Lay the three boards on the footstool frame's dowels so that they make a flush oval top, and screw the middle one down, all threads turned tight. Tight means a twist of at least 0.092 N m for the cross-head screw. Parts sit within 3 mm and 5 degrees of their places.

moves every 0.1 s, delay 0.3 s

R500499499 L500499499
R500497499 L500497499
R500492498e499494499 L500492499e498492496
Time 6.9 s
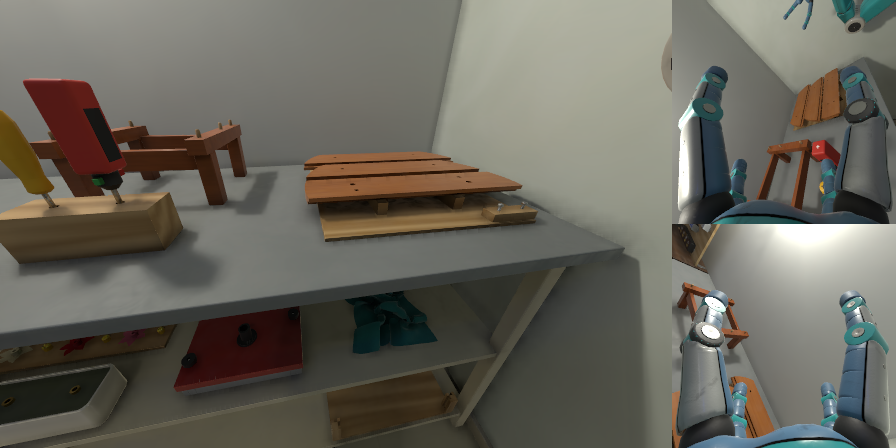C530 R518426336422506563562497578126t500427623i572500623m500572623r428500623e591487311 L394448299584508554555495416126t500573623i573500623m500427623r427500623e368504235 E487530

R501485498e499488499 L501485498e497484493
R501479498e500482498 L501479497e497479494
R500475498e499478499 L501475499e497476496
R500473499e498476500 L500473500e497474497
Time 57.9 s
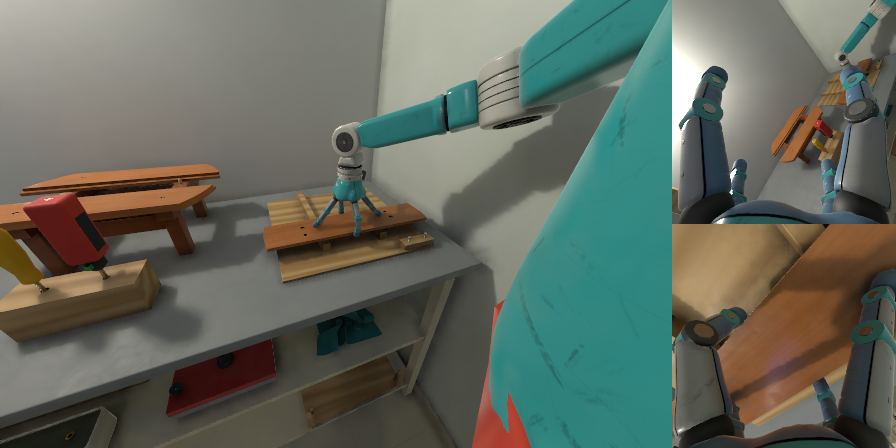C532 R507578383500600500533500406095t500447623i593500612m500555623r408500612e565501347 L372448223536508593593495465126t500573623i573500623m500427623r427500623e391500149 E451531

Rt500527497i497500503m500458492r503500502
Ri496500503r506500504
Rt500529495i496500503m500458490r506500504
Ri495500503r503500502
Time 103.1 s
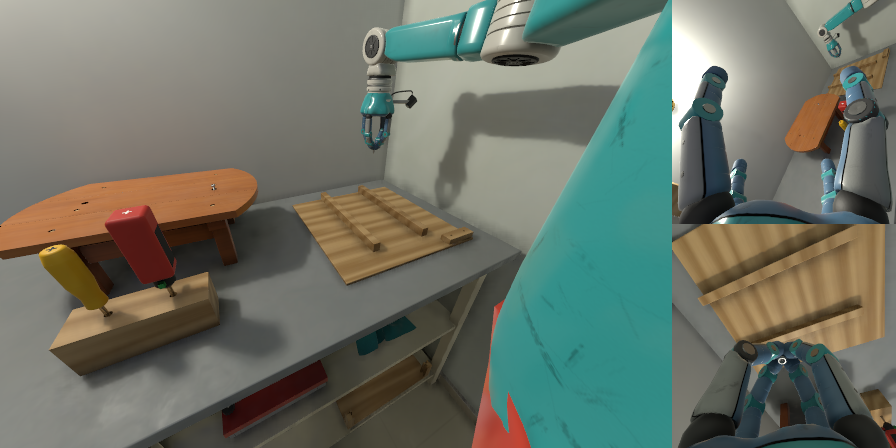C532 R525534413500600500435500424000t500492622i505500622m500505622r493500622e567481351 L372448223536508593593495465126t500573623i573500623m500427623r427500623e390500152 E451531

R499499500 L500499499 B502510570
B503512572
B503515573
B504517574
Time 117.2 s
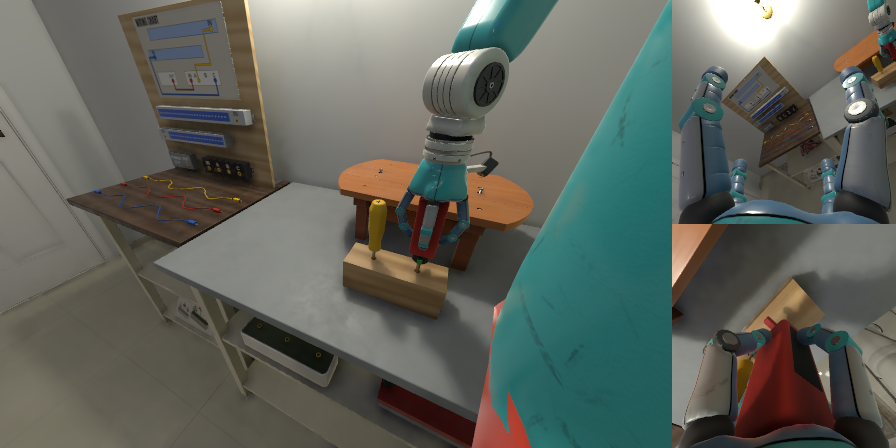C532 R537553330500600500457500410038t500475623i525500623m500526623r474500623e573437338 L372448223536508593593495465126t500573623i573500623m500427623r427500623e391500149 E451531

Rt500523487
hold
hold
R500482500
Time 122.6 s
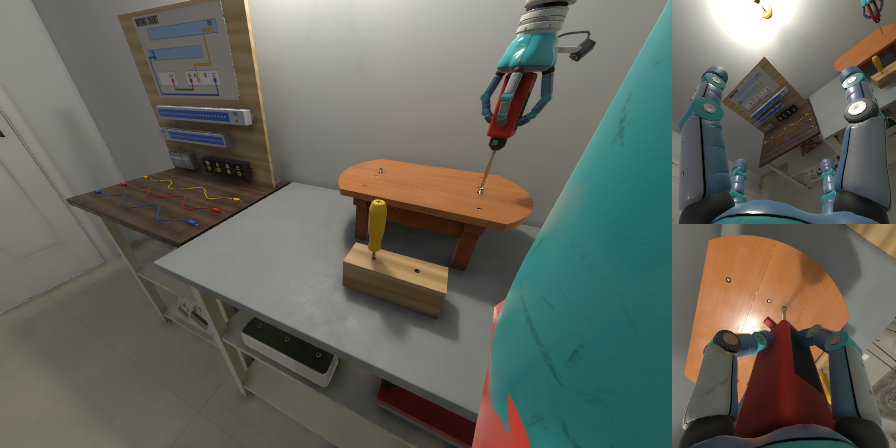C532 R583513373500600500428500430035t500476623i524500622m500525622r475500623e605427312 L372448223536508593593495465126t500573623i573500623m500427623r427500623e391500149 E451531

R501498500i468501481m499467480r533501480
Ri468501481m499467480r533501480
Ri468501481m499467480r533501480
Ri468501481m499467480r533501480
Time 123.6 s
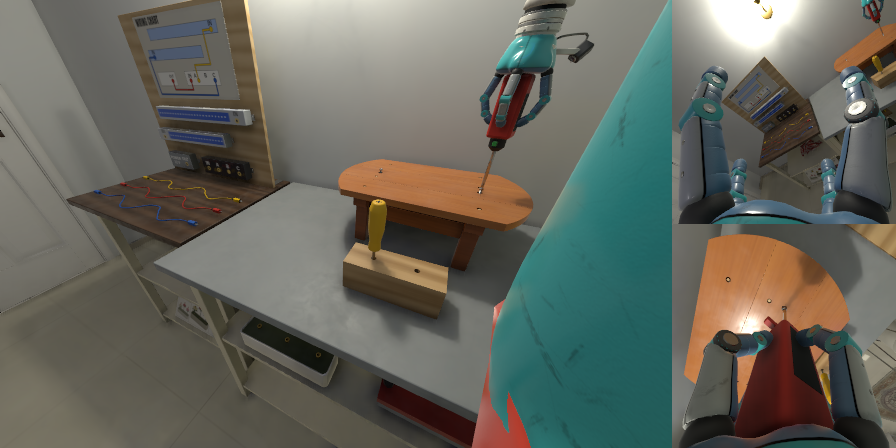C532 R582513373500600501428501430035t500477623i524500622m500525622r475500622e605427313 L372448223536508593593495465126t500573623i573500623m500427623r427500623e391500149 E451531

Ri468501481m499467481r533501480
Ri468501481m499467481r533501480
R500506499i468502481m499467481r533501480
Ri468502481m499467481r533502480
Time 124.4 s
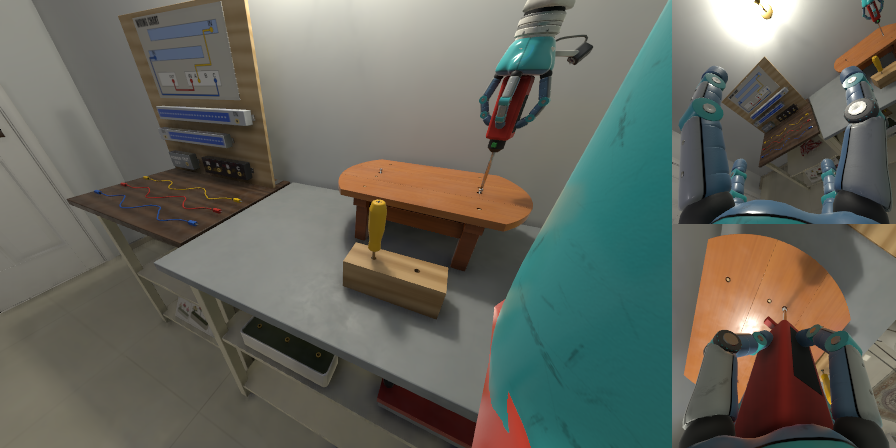C532 R583514373500600501428501431035t500477623i524500622m500525622r475500622e605428313 L372448223536508593593495465126t500573623i573500623m500427623r427500623e391500150 E451531

R501506499i468502481m499467481r533502480
R500506499i468502482m499467481r533502480
R500507499i468502482m499467481r533502480
Ri468502482m499467481r533502480
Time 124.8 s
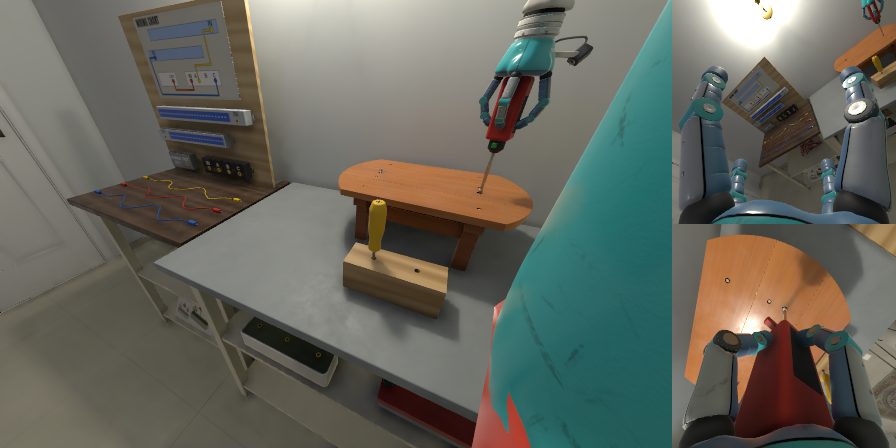C532 R583514373500600501427501431035t500477623i524500622m500525622r475500622e605428313 L372448223536508593593495465126t500573623i573500623m500427623r427500623e391500150 E451531

R501506499i468502482m499467481r533502480
R501506499i468502482m499467481r533502480
R501506499i468502482m499467481r533502480
Ri468502482m499467481r533502480
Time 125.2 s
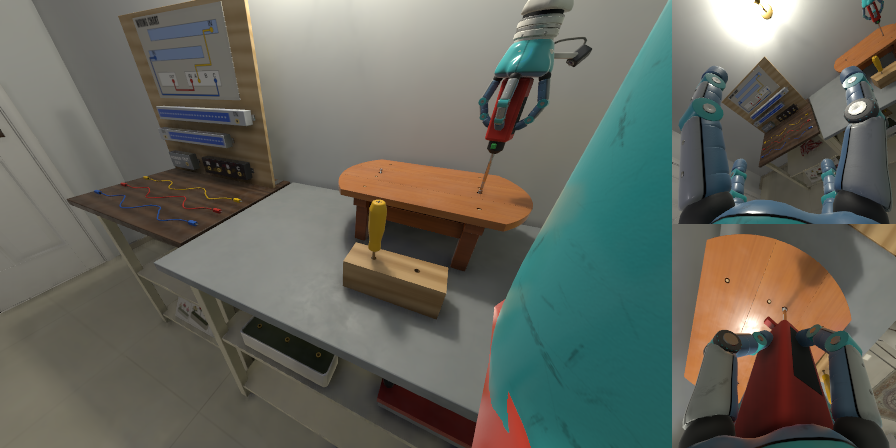C532 R582515373500600501427501431035t500477623i524500622m500525622r475500622e605428313 L372448223536508593593495465126t500573623i573500623m500427623r427500623e391500150 E451531

R500506499i468502482m499467481r533502480
R500506499i468502482m499467481r533502480
R500506499i468502482m499467481r533502480
R501507499i468502482m499467481r533502480
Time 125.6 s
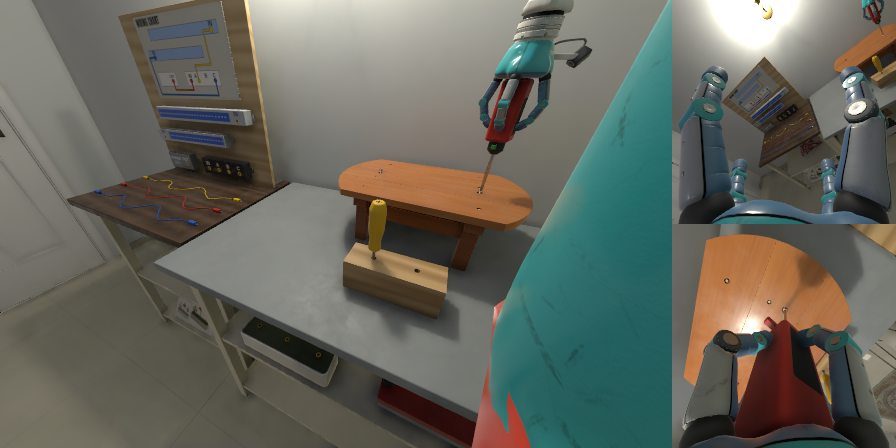C532 R583515373500600501427501431035t500477623i524500622m500525622r475500622e605428313 L372448223536508593593495465126t500573623i573500623m500427623r427500623e391500150 E451531

Ri468502482m499467481r533502480
Ri468502482m499467481r533502480
Ri468502482m499467481r533502480
R500506499i468502482m499467481r533502480
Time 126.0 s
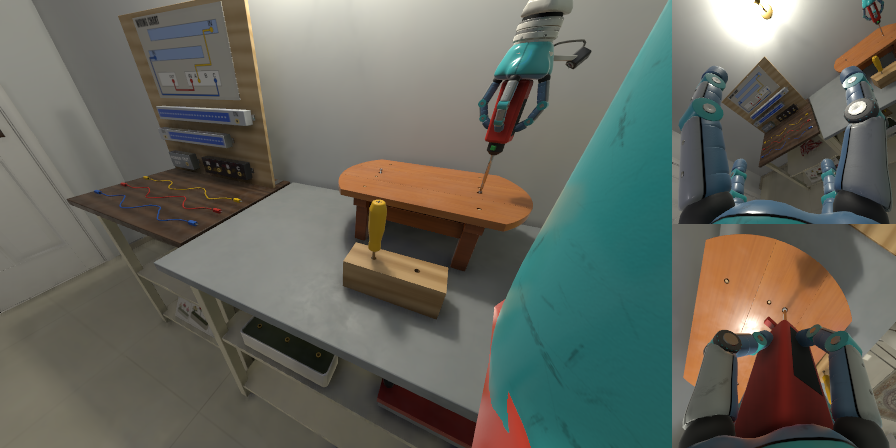C532 R583516373500600501427501431035t500477623i524500622m500525622r475500622e605428313 L372448223536508593593495465126t500573623i573500623m500427623r427500623e391500150 E451531

R500506499i468502482m499467481r533502480
R500506499499501500500i468502482m499467481r533502480
R500506499i468502482m499467481r533502480
R500507499i468502482m499467481r533502480
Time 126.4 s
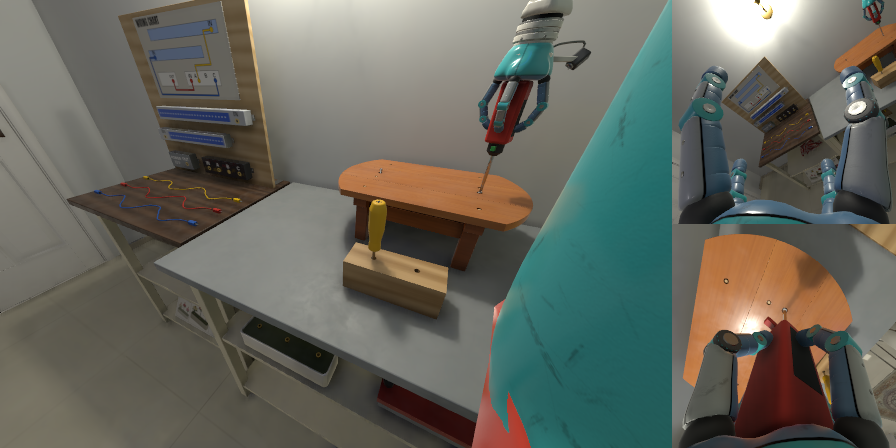C532 R583516373500600501427501431035t500476623i524500622m500525622r475500622e605428314 L372448223536508593593495465126t500573623i573500623m500427623r427500623e391500150 E451531

Ri468502482m499467481r533502480
Ri468502482m499467481r533502480
Ri468502482m499467481r533502480
R501506499i468502482m499467481r533502480
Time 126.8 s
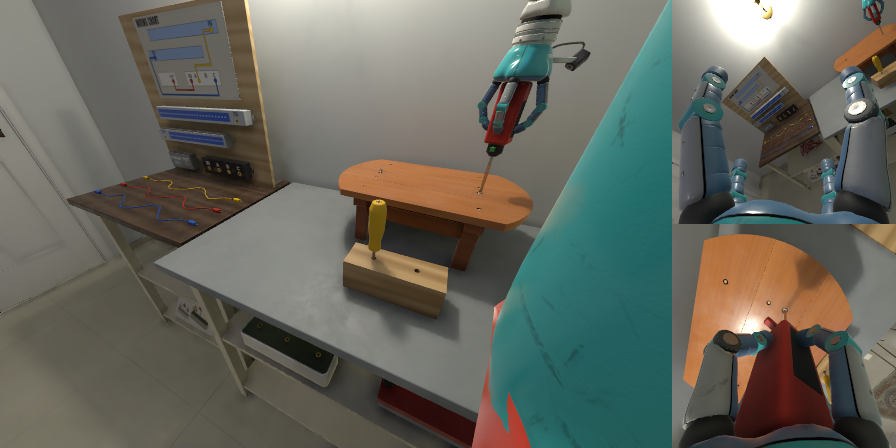C532 R583516373500600501427501432035t500476623i524500622m500525622r475500622e605428314 L372448223536508593593495465126t500573623i573500623m500427623r427500623e391500150 E451531

R501506499i468502482m499467481r533502480
R500506500i468502482m499467481r533502480
Ri468502482m499467481r533502480
Ri468502482m499467481r533502480
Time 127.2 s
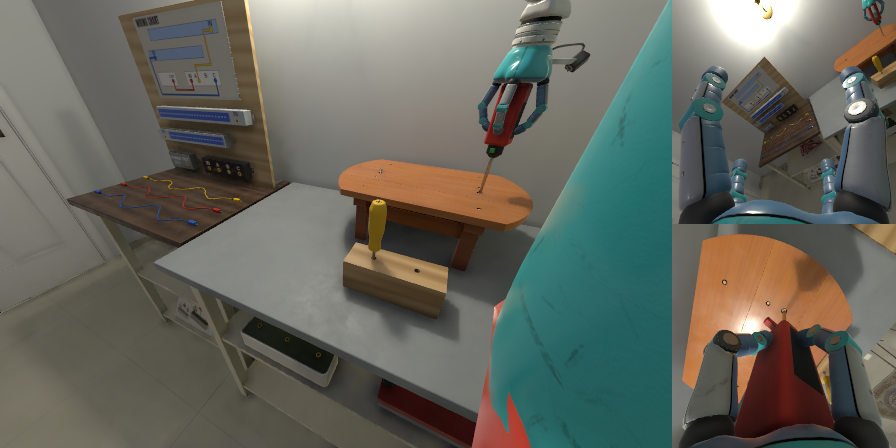C532 R583517373500600500427501432035t500476623i524500622m500525622r475500622e605428314 L372448223536508593593495465126t500573623i573500623m500427623r427500623e391500150 E451531

R500507499i468502482m499467481r533502480
R501499501500500500500i468502482m499467481r533502480
Ri468502482m499467481r533502480
Ri468502482m499467481r533502480
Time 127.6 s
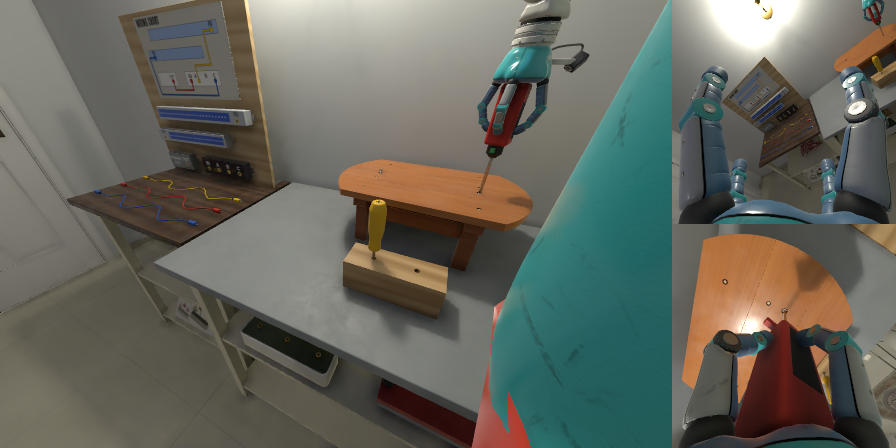C532 R583517373500600500427501431035t500476623i524500622m500525622r475500622e605429314 L372448223536508593593495465126t500573623i573500623m500427623r427500623e391500150 E451531

Ri468502481m499467481r533502480
Ri468502481m499467481r533502480
R500499500500502500500i468502482m499467481r533502480
R500499500500499500500i468502482m499467481r533502480
R500499500500496500500i468502482m499467481r533502480
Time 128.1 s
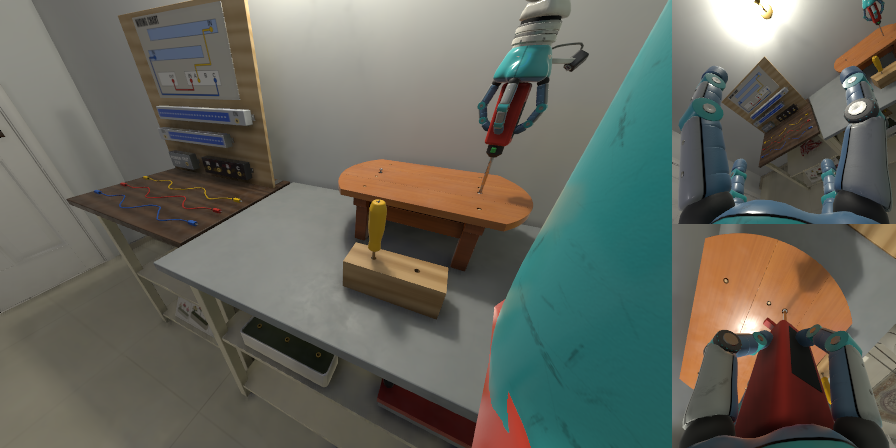C532 R583517373501600500429501430035t500476623i524500622m500525622r475500622e605429314 L372448223536508593593495465126t500573623i573500623m500427623r427500623e391500149 E451531

R500497500500497500500i468502481m499467481r533502480
R500493500i468502481m499467481r533502480
R498481502i468502481m499467481r533502480
R492469506501500501500i468502481m499467480r533502480
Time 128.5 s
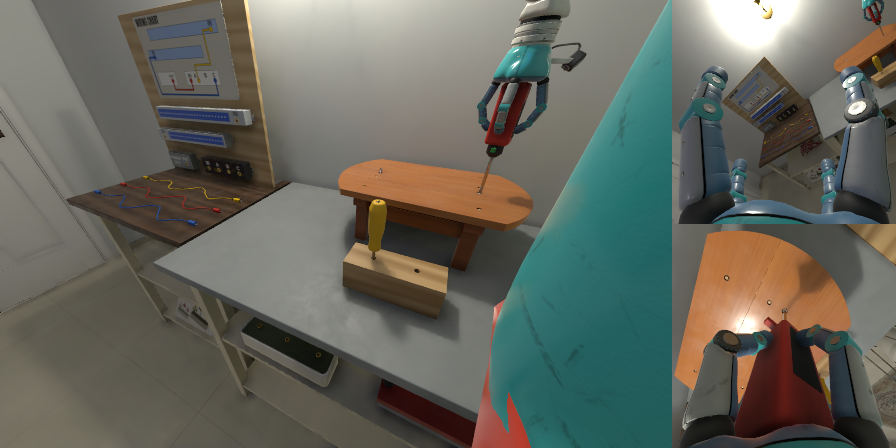C532 R583517373501600500433500426035t500476623i524500622m500525622r475500622e605429314 L372448223536508593593495465126t500573623i573500623m500427623r427500623e391500149 E451531

R479471513500498500500i468502481m499467480r533502480
R466479524500497500500i468502481m499467480r533502480
R458489531500496500500i468502482m499467481r533502480
R455494532500495500500i468502482m499467481r533502480
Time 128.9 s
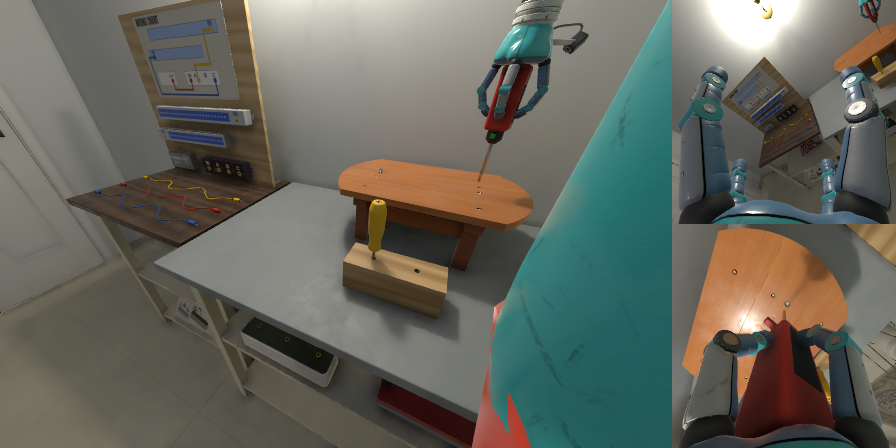C532 R578507377500600500433501425035t500476623i524500622m500525622r475500622e605429315 L372448223536508593593495465126t500573623i573500623m500427623r427500623e391500150 E451531

R455496531500495500500i468502481m499467480r533502480
R456496531501496501500i468502481m499467481r533502480
R456497531501496501500i468502481m499467481r533502480
R456498530500496500500i468502481m499467481r533502480
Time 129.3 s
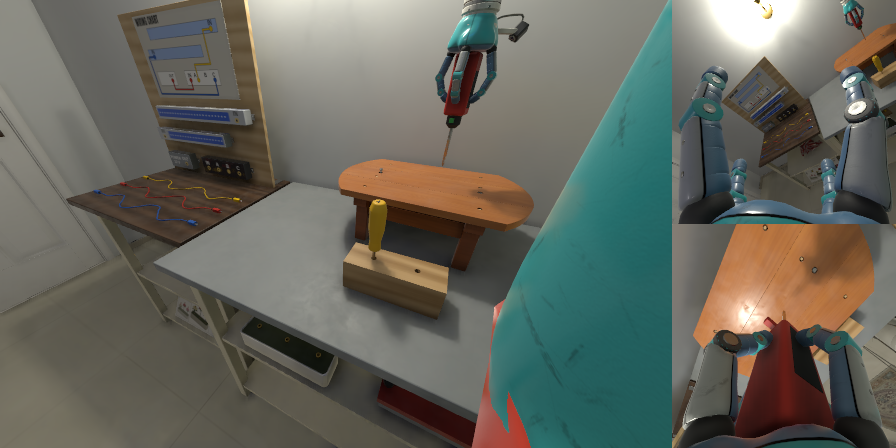C532 R558504390501600500439500421035t500476623i524500622m500525622r475500622e600445331 L372448223536508593593495465126t500573623i573500623m500427623r427500623e391500149 E451531

R461498527500496500500i468502481m499467481r533502480
R466497523501496500500i468502481m499467481r533502480
R473497518501497500500i468502481m499467481r533502480
R479497514501498500500i468502481m499467481r533502480
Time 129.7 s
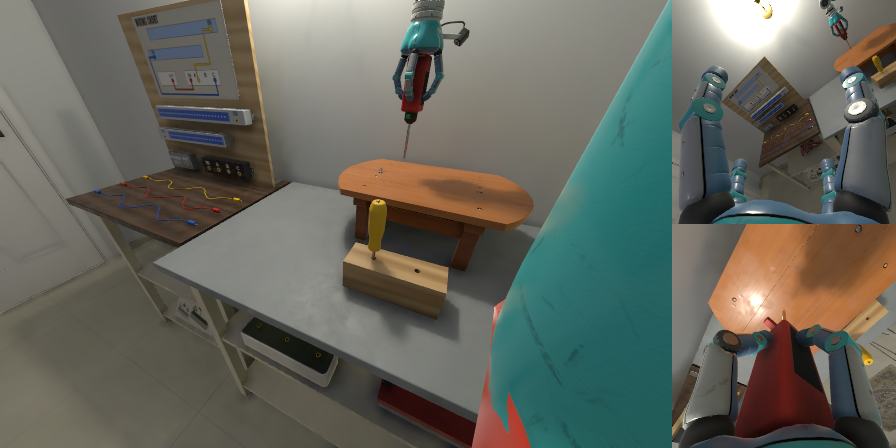C532 R540504403500600499443499418035t500476623i524500622m500525622r475500622e583464347 L372448223536508593593495465126t500573623i573500623m500427623r427500623e391500149 E451531

R489498507i468503481m499467481r533502480
R497498502i468503481m499467481r533502480
Ri468503481m499467481r533502480
Ri468503481m499467481r533503480
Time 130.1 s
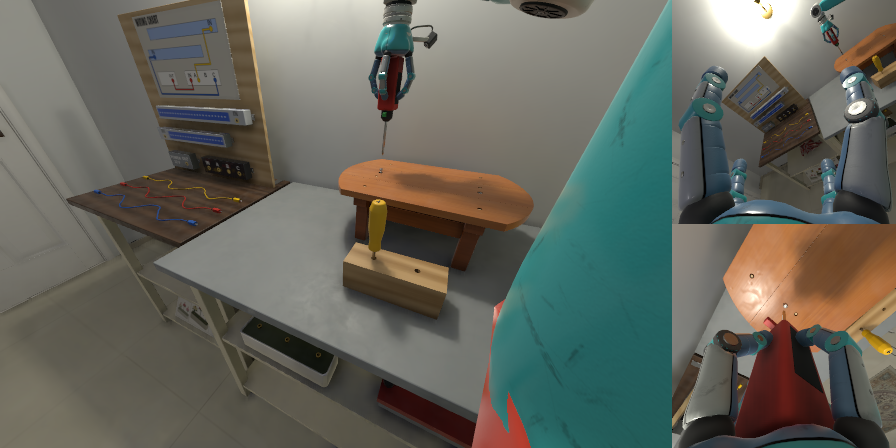C532 R530504409500600500446500416035t500476623i524500622m500525622r475500622e571467351 L372448223536508593593495465126t500573623i573500623m500427623r427500623e391500149 E451531

R501498498i468503481m499467481r533503480
R503500497500499500500i468503481m499467481r533503480
R505503497i468503481m499467481r533503480
R505504497i468503481m499467481r533503480
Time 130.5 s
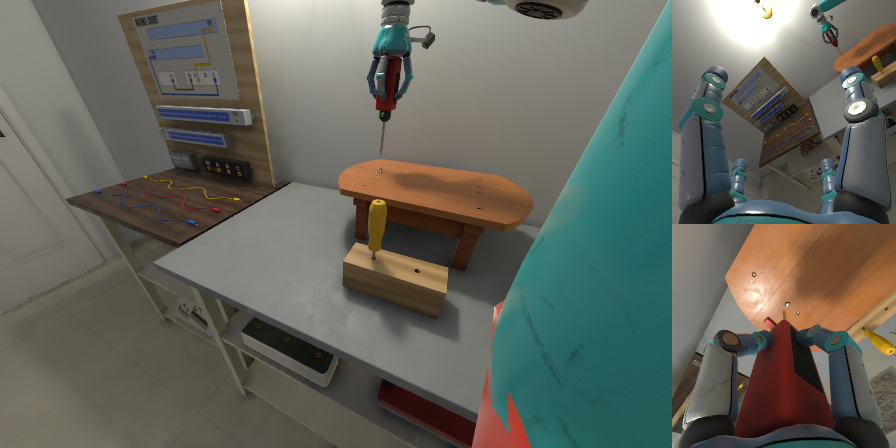C532 R530504410500600500446500416035t500476623i524500622m500525622r475500622e570467351 L372448223536508593593495465126t500573623i573500623m500427623r427500623e391500149 E451531

R504504496i468503481m499467481r533503480
R502504497i468503481m499467481r533503480
R501505498i468503481m499467481r533503480
R501505498i468503481m499467481r533503480
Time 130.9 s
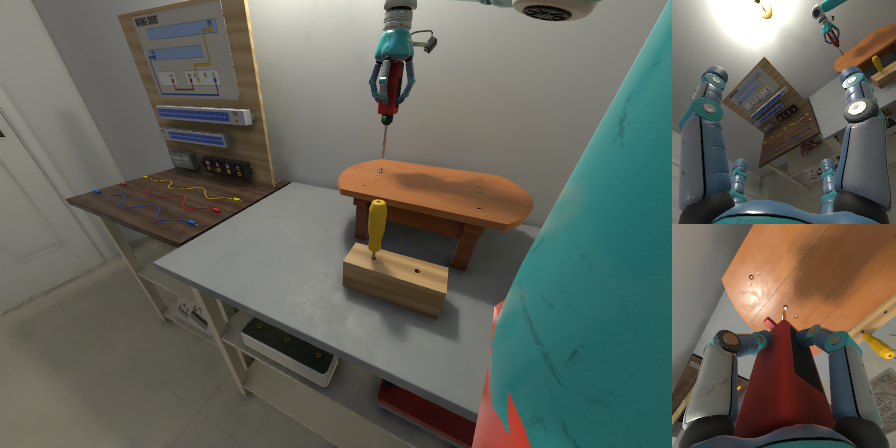C532 R532507409500600500446500416035t500476623i524500622m500525622r475500622e573468351 L372448223536508593593495465126t500573623i573500623m500427623r427500623e391500149 E451531

R500504498i468503481m499467481r533503480
R500502498i468503481m499467481r533503480
R500499499i468503481m499467481r533503480
Ri468503481m499467481r533503480
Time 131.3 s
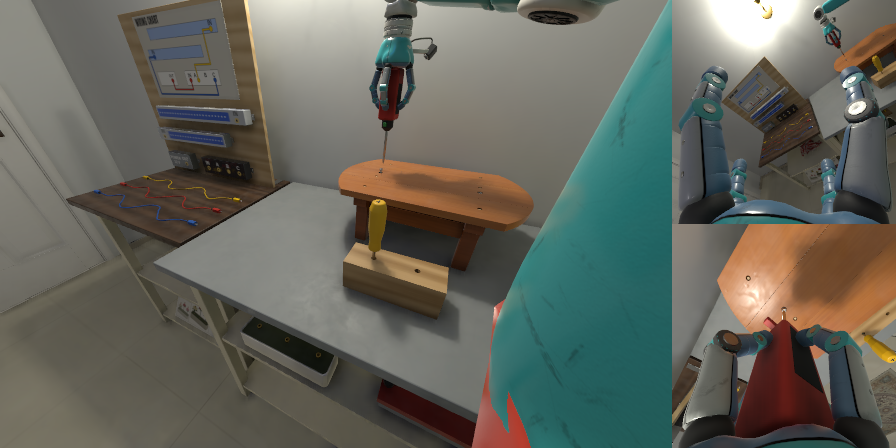C532 R532510408500600500446500416035t500476623i524500622m500525622r475500622e574469350 L372448223536508593593495465126t500573623i573500623m500427623r427500623e391500149 E451531

Ri468503481m499467481r533503480
Ri468503481m499467481r533503480
R500499499i468503481m499467481r533503480
R500500499i468503481m499467481r533503480
R500500499i468503481m499467481r533503480
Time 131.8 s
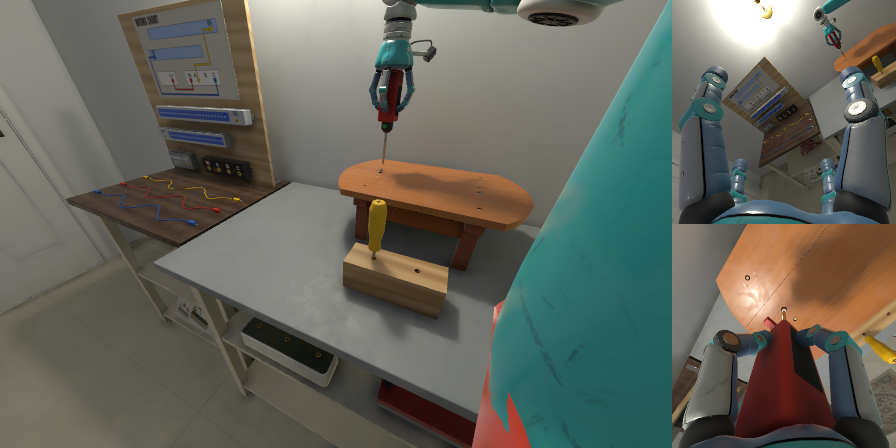C532 R532510408500600500446500416035t500476623i524500622m500525622r475500622e574470350 L372448223536508593593495465126t500573623i573500623m500427623r427500623e391500149 E451531

R500500499i468503481m499467481r533503480
R499500498i468503481m499467481r533503480
R499501498i468503481m499467481r533503480
R500501499i468503481m499467481r533503480
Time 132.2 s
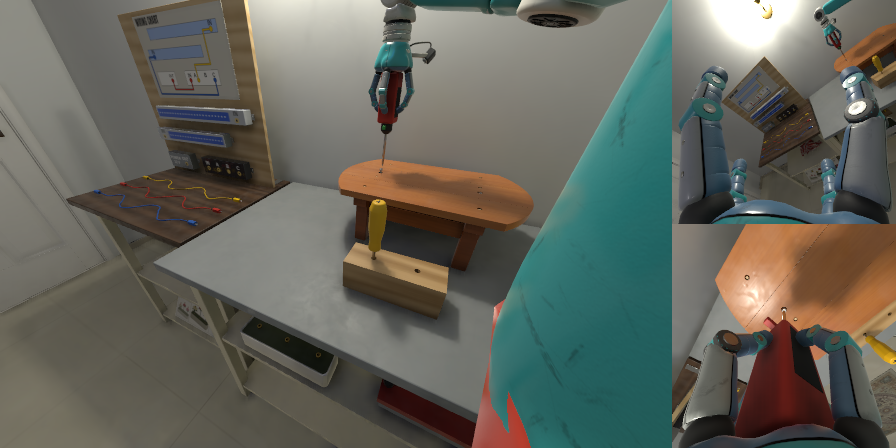C532 R532511408500600500446500416035t500476623i524500622m500525622r475500622e574470350 L372448223536508593593495465126t500573623i573500623m500427623r427500623e391500149 E451531

R500500499i468503481m499467481r533503480
R500500499i468503481m499467481r533503480
R500501499i468503481m499467481r533503480
R500501499i468503481m499467481r533503480
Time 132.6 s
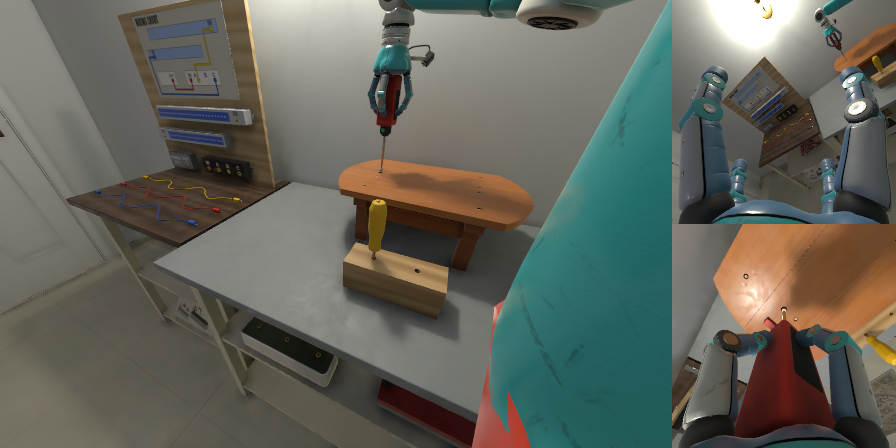C532 R531512408500600500446500416035t500476623i524500622m500525622r475500622e574471350 L372448223536508593593495465126t500573623i573500623m500427623r427500623e391500149 E451531

R501497499i468503481m499467481r533503480
Ri468503481m499467481r533503480
Ri468503481m499467481r533503480
R500498499i468503481m499467481r533503480
Ri468503481m499467481r533503480
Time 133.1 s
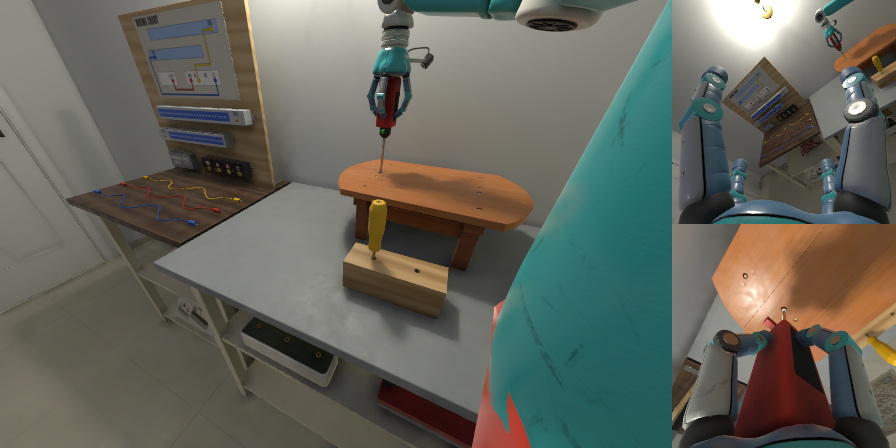C532 R531513408500600500446500416035t500476623i524500622m500525622r475500622e574471350 L372448223536508593593495465126t500573623i573500623m500427623r427500623e391500149 E451531

Ri468503481m499467481r533503480
Ri468503481m499467481r533503480
R500499499i468503481m499467481r533503480
R500502499i468503481m499467481r533503480
R501504499i468503481m499467481r533503480
R501505500i468503481m499467481r533503480
R501506500i468503481m499467480r533503480
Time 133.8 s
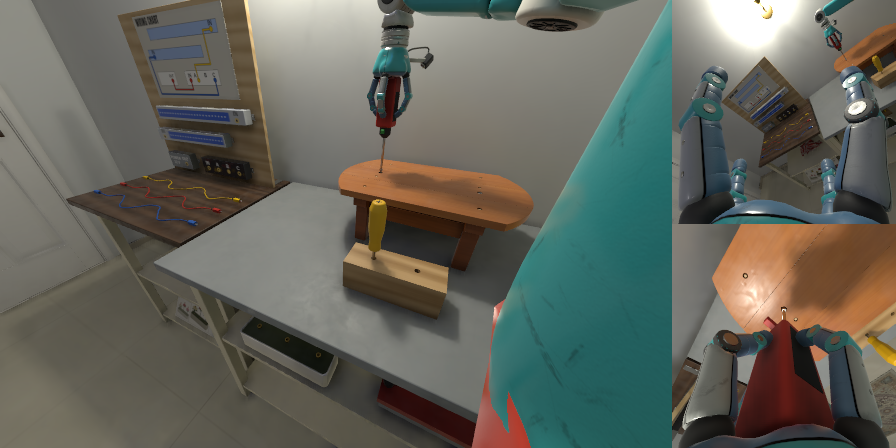C532 R531513408500600500446500416035t500476623i524500622m500525622r475500622e574471350 L372448223536508593593495465126t500573623i573500623m500427623r427500623e391500149 E451531

R501507500i468503481m499467480r533503480
R501507500i468503481m499467480r533503480
R501507500499501500500i468503482m499467481r533503480
Ri468503482m499467481r533503480
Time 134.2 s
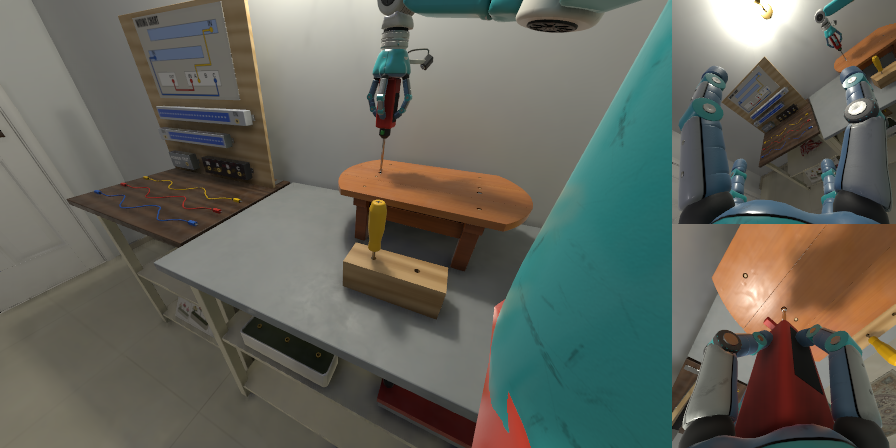C532 R531514408500600501446500416035t500476623i524500622m500525622r475500622e574471351 L372448223536508593593495465126t500573623i573500623m500427623r427500623e391500150 E451531

R500507500i468503482m499467481r533503480
R500508500i468503481m499467481r533503480
Ri468503481m499467481r533503480
Ri468503482m499467481r533503480
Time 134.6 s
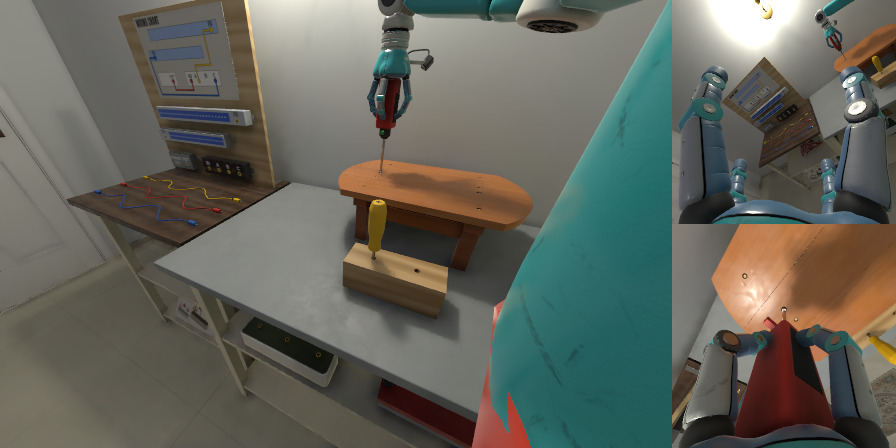C532 R531514408500600500445500416035t500476623i524500622m500525622r475500622e574472351 L372448223536508593593495465126t500573623i573500623m500427623r427500623e391500150 E451531

Ri468503482m499467481r533503480
R501507500i468503482m499467481r533503480
R501507499i468503482m499467481r533503480
R501507499i468503482m499467481r533503480
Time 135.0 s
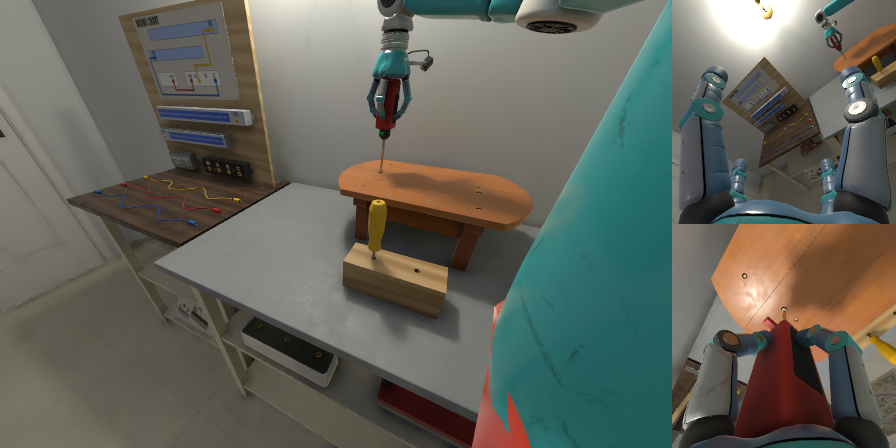C532 R531514408500600500445500416035t500476623i524500622m500525622r475500622e574472351 L372448223536508593593495465126t500573623i573500623m500427623r427500623e391500150 E451531

R501507500i468503482m499467481r533503480
R501507500i468503482m499467481r533503480
R500507500i468503482m499467481r533503480
R500507500i468503482m499467481r533503480
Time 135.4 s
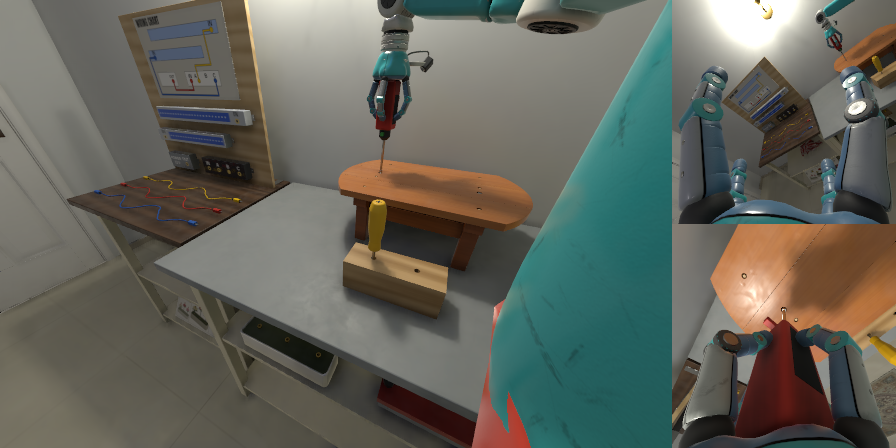C532 R531515408500600501446500416035t500476623i524500622m500525622r475500622e574472351 L372448223536508593593495465126t500573623i573500623m500427623r427500623e391500150 E451531

R501507500i468503482m499467481r533503480
R501507500i468503482m499467481r533503480
R501507500i468503482m499467481r533503480
R501507499i468503482m499467481r533503480
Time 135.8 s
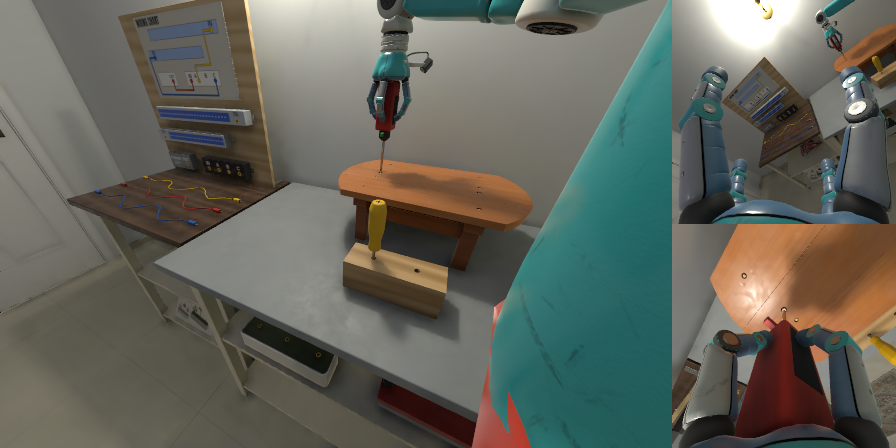C532 R531515408500600500446500416035t500476623i524500622m500525622r475500622e574472351 L372448223536508593593495465126t500573623i573500623m500427623r427500623e391500150 E451531

R501508499500501500500i468503482m499467481r533503480
Ri468503482m499467481r533503480
Ri468503482m499467481r533503480
Ri468503482m499467481r533503480
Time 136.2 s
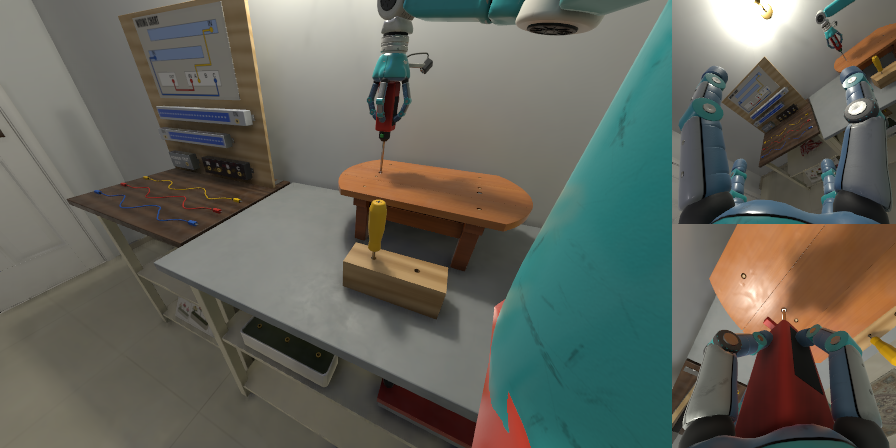C532 R531516408500600501445501416035t500476623i524500622m500525622r475500622e575472351 L372448223536508593593495465126t500573623i573500623m500427623r427500623e391500150 E451531

R500507500i468503482m499467481r533503480
R501508500i468503482m499467481r533503480
Ri468503482m499467481r533503480
Ri468503482m499467481r533503480
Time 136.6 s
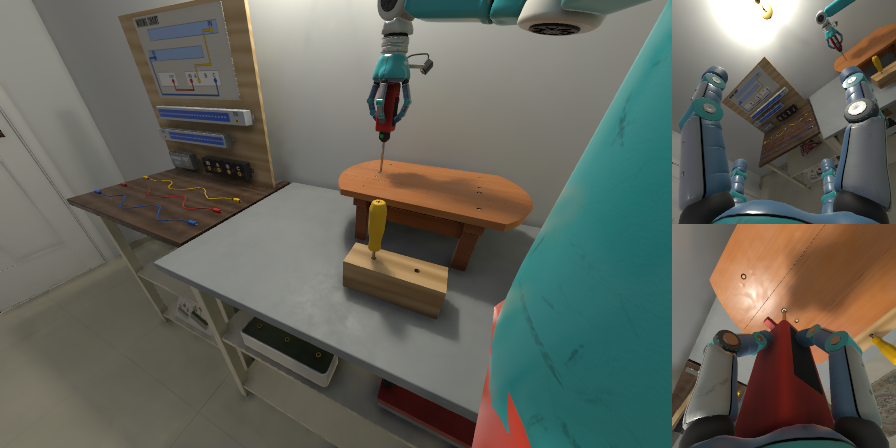C532 R531516408500600501445501417035t500476623i524500622m500525622r475500622e575472351 L372448223536508593593495465126t500573623i573500623m500427623r427500623e391500150 E451531

Ri468503482m499467481r533503480
R500508500i468503482m499467481r533503480
Ri468503482m499467481r533503480
Ri468503482m499467481r533503480
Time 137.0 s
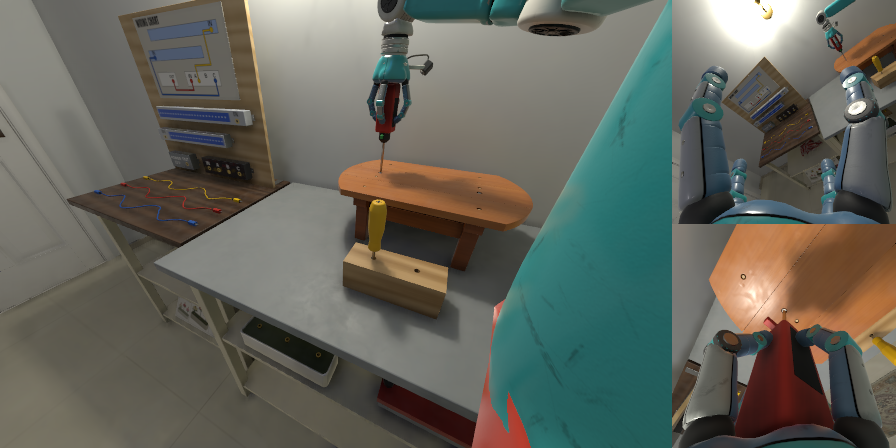C532 R531516408499600501445501417035t500476623i524500622m500525622r475500622e575472351 L372448223536508593593495465126t500573623i573500623m500427623r427500623e391500150 E451531

R501507500i468503482m499467481r533503480
R501508500i468503482m499467481r533503480
Ri468503482m499467481r533503480
Ri468503482m499467481r533503480
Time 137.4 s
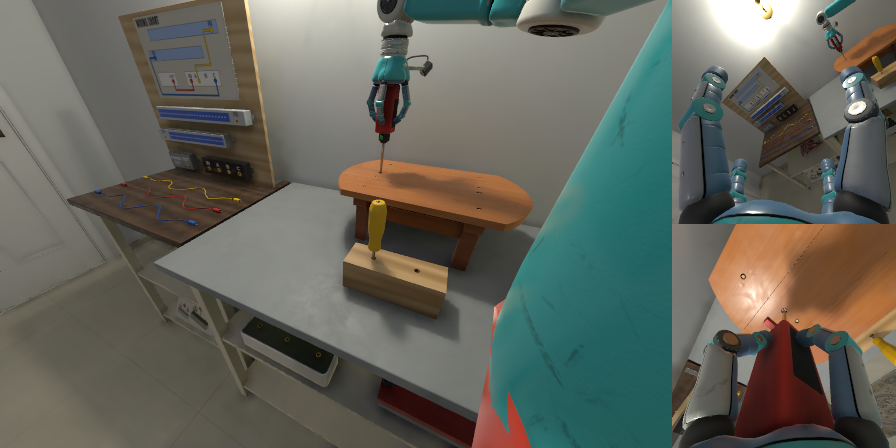C532 R531517408500600501445501416035t500476623i524500622m500525622r475500622e575473351 L372448223536508593593495465126t500573623i573500623m500427623r427500623e391500150 E451531

Ri468503482m499467481r533503480
R501499501500500500500i468503482m499467481r533503480
Ri468503482m499467481r533503480
Ri468503482m499467481r533503480
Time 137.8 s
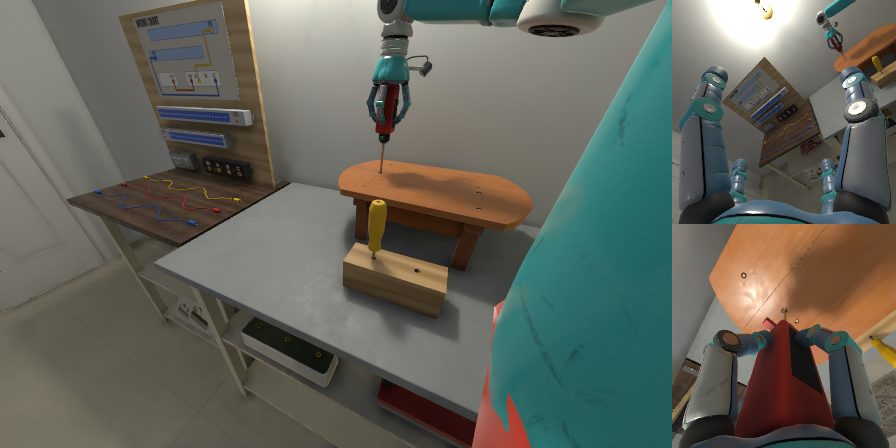C532 R531517408499600501447501415035t500476623i524500622m500525622r475500622e575473351 L372448223536508593593495465126t500573623i573500623m500427623r427500623e391500150 E451531

Ri468503482m499467481r533503480
Ri468503482m499467481r533503480
Ri468503482m499467481r533503480
R500499500500500500500i468503482m499467481r533503480
R500499500500498500500i468503482m499467481r533503480
